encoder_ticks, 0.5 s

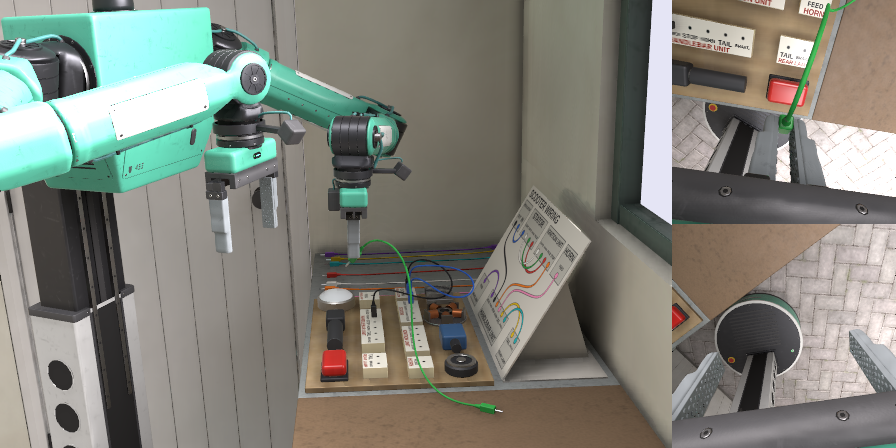R joints 77 57 -73 127 -92 99 -112, 456 -245 375, 0 0 -100, 1 -100 0, 110. L joints 56 36 -73 120 66 -98 103, 447 111 236, -3 -3 -100, 43 -90 1, 11. Torso joints 878. Base. Camera 1026 -1109 671, -43 86 -27, 90 43 -5
2922,2699,1219,3489,1000,3175,770,110,2685,2460,1220,3412,2802,930,3223,11,878,0,0,2048

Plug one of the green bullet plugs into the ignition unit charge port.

2922,2699,1219,3488,1000,3175,770,110,2627,2573,1101,3438,2378,1009,3207,0,877,0,0,2048
